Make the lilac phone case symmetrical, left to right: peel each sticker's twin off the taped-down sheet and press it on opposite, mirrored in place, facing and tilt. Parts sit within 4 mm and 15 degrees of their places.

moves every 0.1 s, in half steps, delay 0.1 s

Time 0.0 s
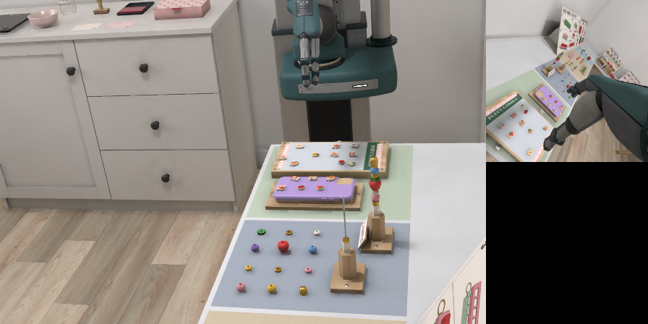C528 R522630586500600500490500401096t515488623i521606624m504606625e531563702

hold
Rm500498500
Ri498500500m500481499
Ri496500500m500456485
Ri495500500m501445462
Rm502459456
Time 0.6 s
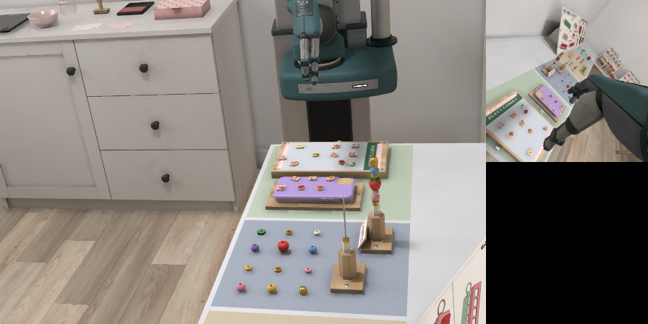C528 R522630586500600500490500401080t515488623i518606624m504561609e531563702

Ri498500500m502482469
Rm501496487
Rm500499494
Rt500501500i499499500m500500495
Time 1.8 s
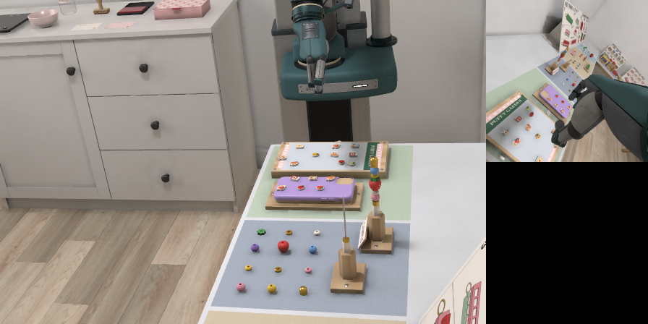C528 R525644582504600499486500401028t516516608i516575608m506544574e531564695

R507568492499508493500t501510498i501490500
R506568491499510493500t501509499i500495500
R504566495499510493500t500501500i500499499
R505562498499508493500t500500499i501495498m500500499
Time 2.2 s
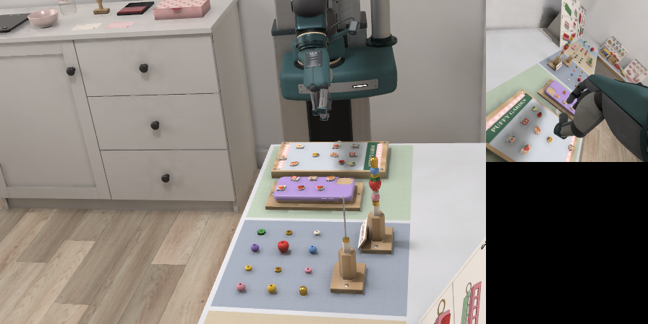C528 R527658581510600498479500402013t517527607i517567608m506543574e530565689

R503552497498506495500t500499500i500498500m500500501
R503546497500504496500t501503500m500500501
R501534498499504497500t501505499i501496499m500500499
R501526498t501511496i502489495m500500497
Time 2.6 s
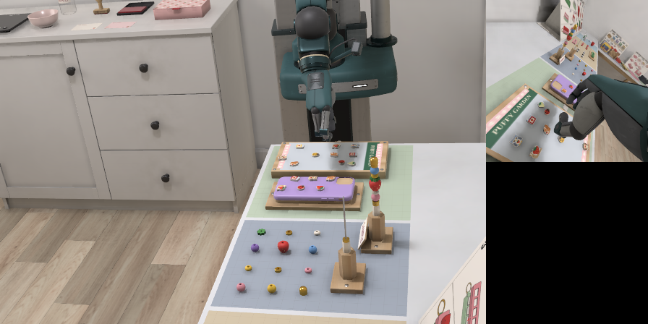C528 R528668580513599497476500403010t517529606i518564607m506543574e530567683

R500516500t500502499i500498499m500501500
Rt500498501i499505502m500500502
Rm500500502
R500500500
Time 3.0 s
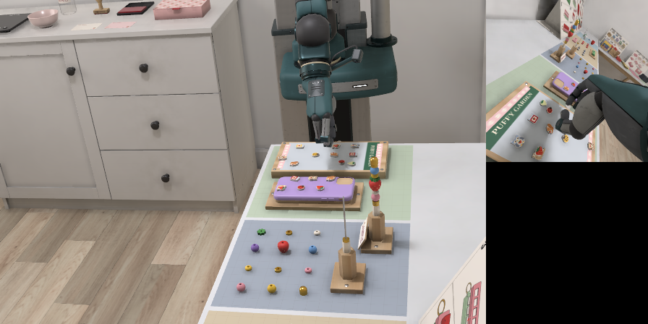C528 R528670580513599497475500403008t518531606i518564607m506543574e530567682

hold
R505508498501502498500
R510518496500502496500
R516530493498504495500
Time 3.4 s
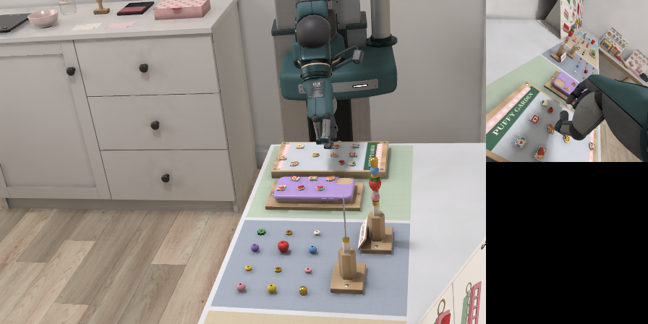C528 R529672580514599497474500403009t518530606i518565608m506543574e530568681

R519538490497506492500
R516540492499506493500
R510538496
R504530500
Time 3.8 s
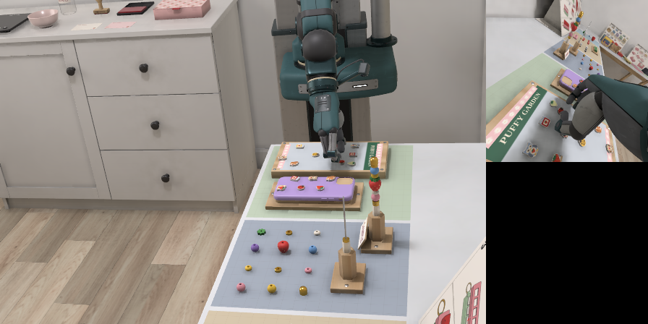C528 R532680578518598495471501404009t518530606i518565608m506543574e530570675

R502520501
R502512501
hold
hold
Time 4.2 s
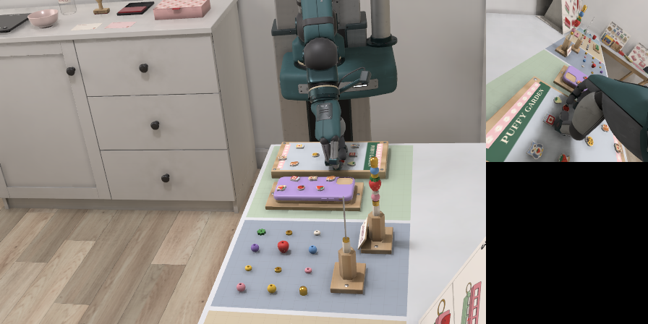C528 R532682578518598495471500404009t518530606i518565607m506543574e530571673

Rt500504501i500496501
hold
Ri501495500
R500504500500500500500t500502500i501495500
Rt500502500i500499500
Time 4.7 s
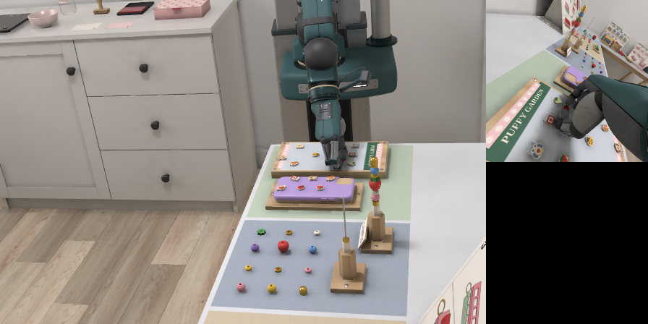C528 R532682578518598495471500404004t518533607i518560608m506543574e530571673

Rt500499500
Rt500500499i500498499m500500499
Rt500501498i500496498m500500497
Rt500501499
Rt500502499m500500497
Ri501496499m500500497
Rm500500497
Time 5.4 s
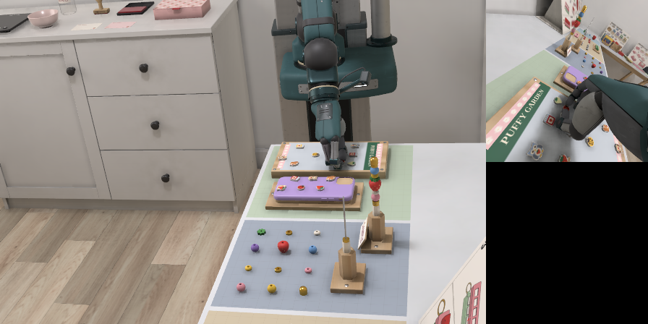C528 R532682578518598494471500404004t518533606i518560607m506543570e530571673

Rm500500497
R499500502
R499490502m500500497
R498478499499498502500
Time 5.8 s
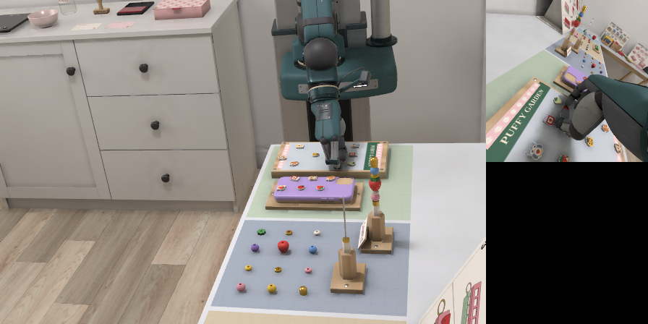C528 R532682578518598495471500404003t518533606i519560608m506544567e530571674

R491468490499492508500m500501498
R483468482499486513500t500501500i500497499m500501500
R475476472501480520500m500500502
R470486468499474523500
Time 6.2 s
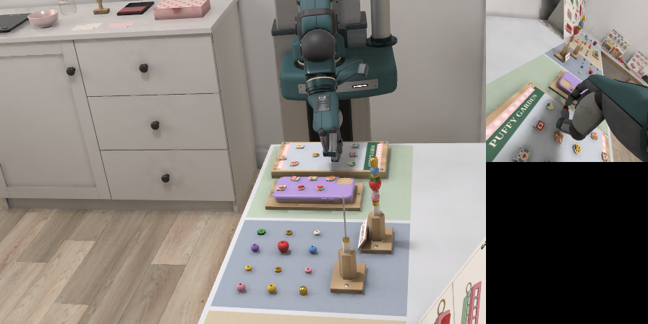C528 R529676575510599496480498402004t518533606i518559608m506544566e530570675

R469496466500472526500i500498499
R472498469498472525500
R472500469498472527500
R471498471498472527500t500503499i500497499
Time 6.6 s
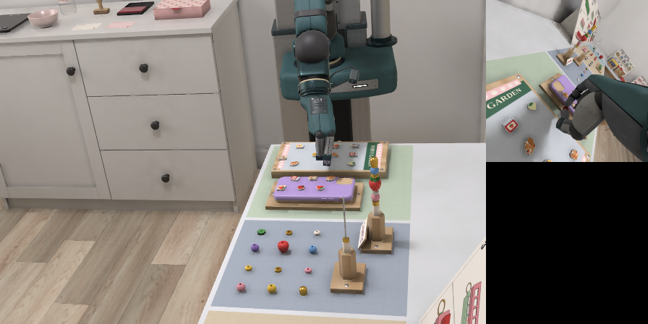C528 R522675568492600495501495400004t518533607i518559608m506544567e528573670

R471500471500472526500
R471500471500474526500i501496498m500500499
R472500469501476524500t501504498
R472502469500478522500m500501498
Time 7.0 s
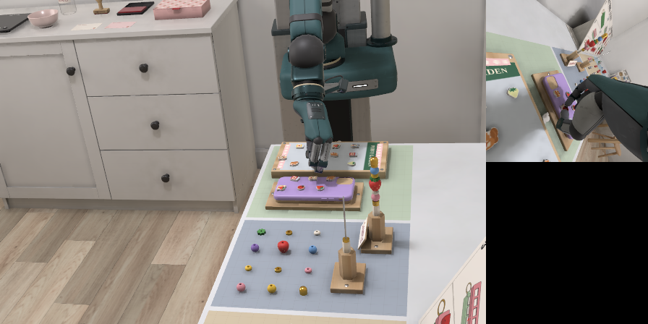C528 R516675561475597492521498402004t518533607i518559608m506544566e527575666

R474506474499482519500
R480508481499488513500
R489506491500494506500t500504498i500497499
R495502496t500503498m500500501
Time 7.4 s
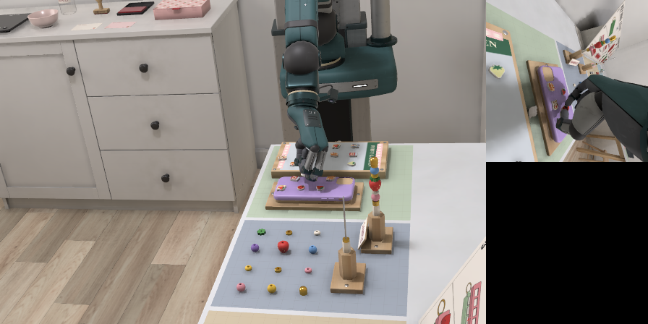C528 R511676557467594489530500405004t518533607i518559608m506545565e526578662

Rm500499502
hold
Rm500500502
R500502500504500500500
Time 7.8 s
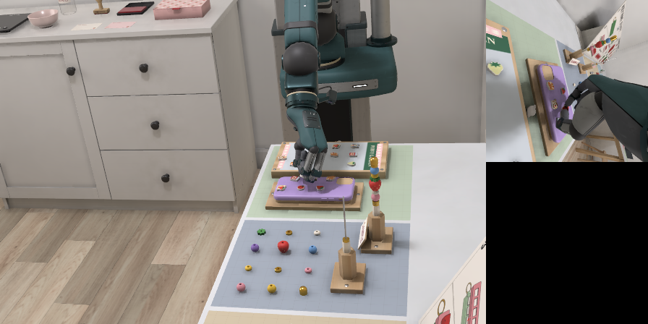C528 R511676557467594489530500405004t518533607i518559608m506544567e526578662

R500504500507500499500
R498506499509500499500
R498506499509500499500
R500506500507500499500
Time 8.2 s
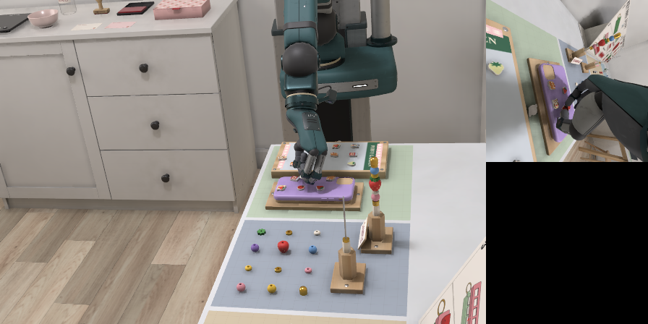C528 R511677557467594495531505405004t518533607i518559608m506544568e525579661

R500508500t500502499i500498499
Rt500501500i500499500
Rt500499500i500501500
Rt500496502i500504500
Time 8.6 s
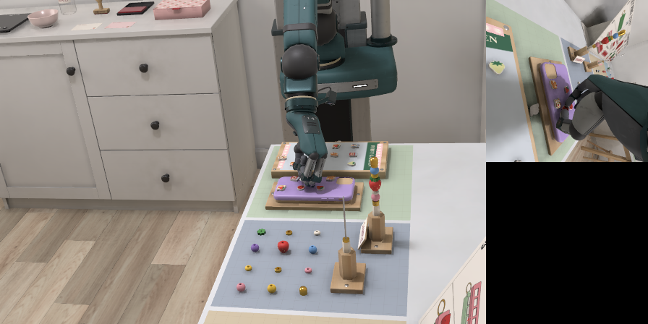C528 R511678557467594496530507405004t518533607i518559608m506544568e525580660

Rt500496500
Rt500498500i499503500m500500502
Rt500500499m500499504
Rm500499505
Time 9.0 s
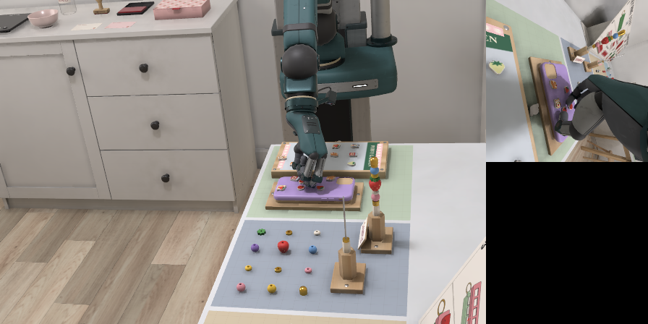C528 R511678557467594496530507405009t518529607i518563608m506544570e525580660

Rm500500502
Rm500500502
Rm500500502
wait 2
R500496500
R500492500501502498500t500505500i501494500
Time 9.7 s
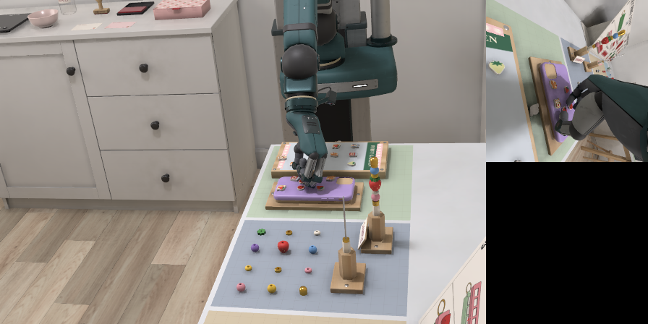C528 R511678557467594496530507405009t518530607i518564608m506543574e525580660

R498490499498508495500
R494494500496516490500i501494500
R491498501495520487500t500502500i500496500
R491500501494518489500
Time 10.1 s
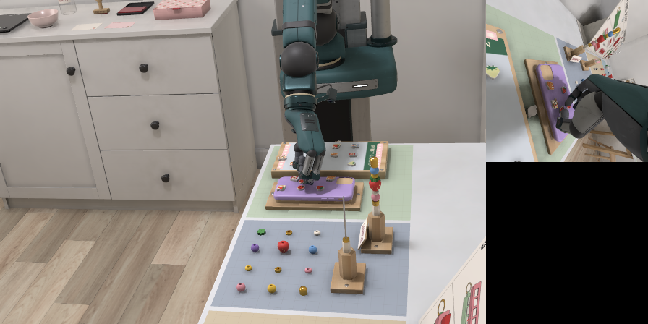C528 R510677557472596497523503403001t518534607i519558608m506543574e525579661

R495504502494512493500t500502499i500499499
R497508501t500503499
R500514500t500499499i500499499
R500516500t500500499i500497499m500500499
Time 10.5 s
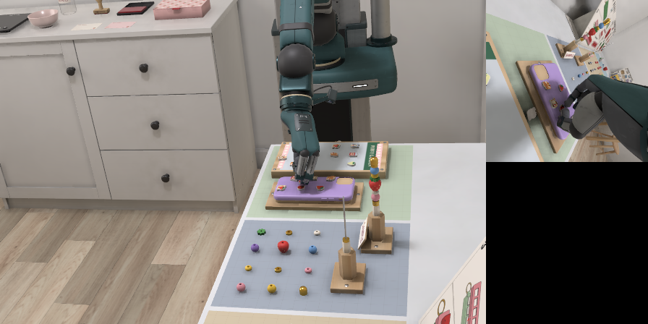C528 R510678557476597496516499401000t518537606i519556608m506543574e524579661

R500512500t500502501i500500501m500500501
Rt500501500i500499500m499500500
Rt500502499i500498500m500500497
Rt500502499
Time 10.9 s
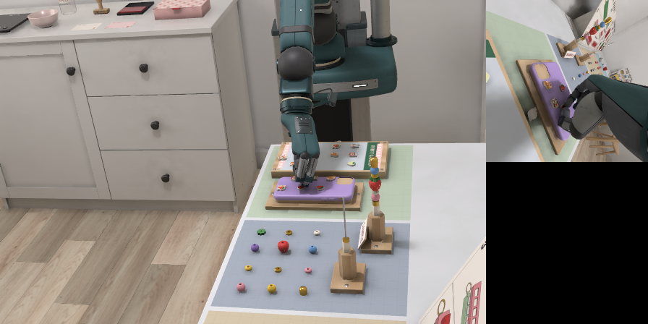C528 R510679557476597495516499401000t517537606i519555606m506543574e524579660

R500506504m500500497
R506494511502498501500m500500497
R514480519503498499500
R531476534501506492500t500498500i499502500m500500499
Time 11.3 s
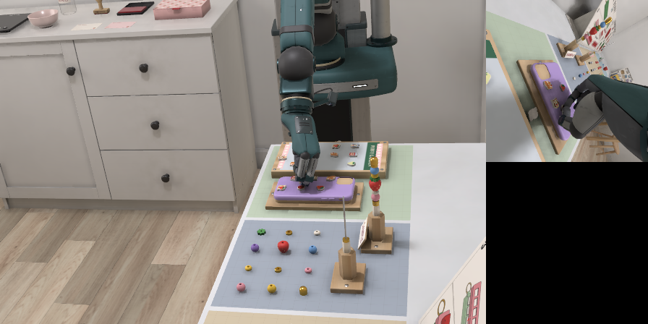C528 R511678558476597495517500401000t517539605i519553606m506543569e525578662

R549484550500514483500t500494501i499508501m500500502
R555494557498520478500t500491503i498511502
R553498556500524474500t500492503i499509501m500500502
R553500556501526472500t500495500m500500502
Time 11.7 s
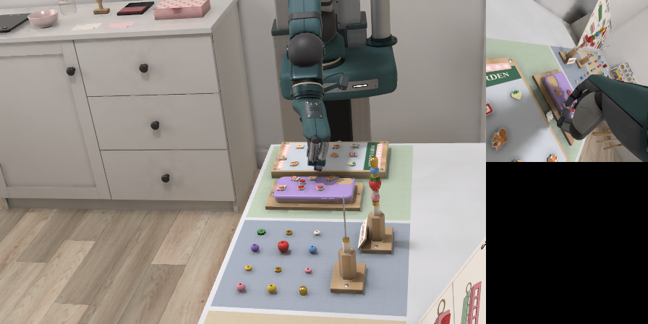C528 R520675568488599497506497400005t517532607i518562608m506543571e528572671

R552500553501528472500t500498499m500500502
R551502555502524475500m500500503
R550504553501520477500
R543506543500514483500
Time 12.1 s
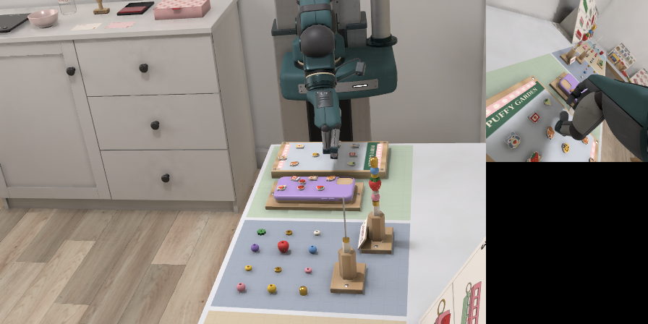C528 R531675580506600497487498401010t517529606i518565608m506543573e531568680

R533510531501508487500
R519508516502504494500
hold
hold
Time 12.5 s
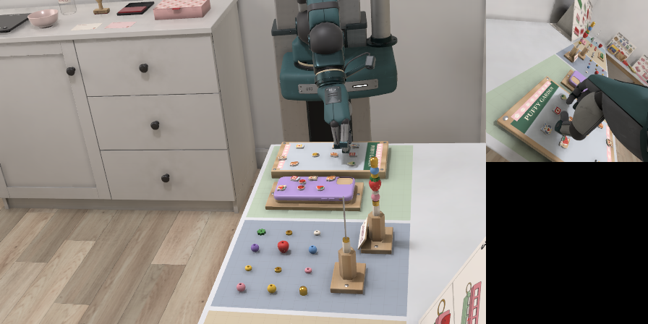C528 R537677585514599497482500402010t517529606i518565608m506543574e532567682

hold
hold
R507508499501500498500
R512518498
R510524497
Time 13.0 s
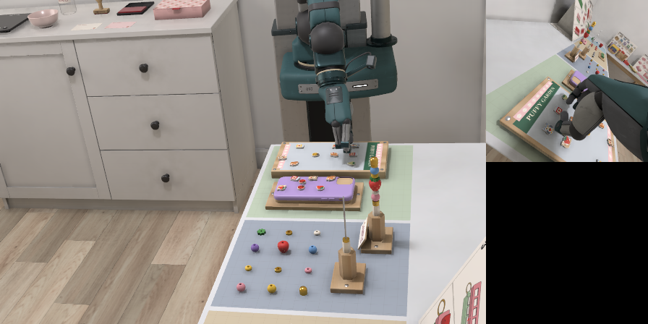C528 R538678585514599498482500402010t517529606i518565608m506543574e532568681

R504522500498500499500
R500518500
R500512500
R500508500
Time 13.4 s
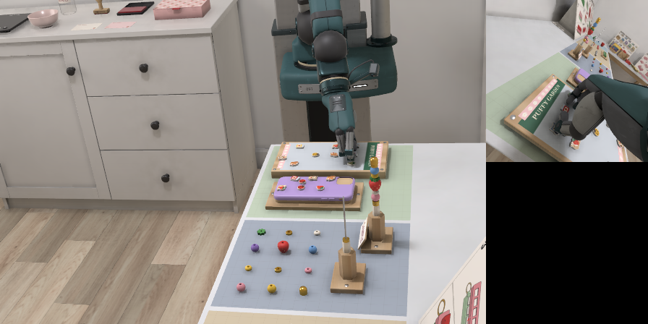C528 R539682585515599497482500402010t517529606i518564608m506543574e532569678

hold
hold
Rt500505500i500496500
hold
Ri500495500
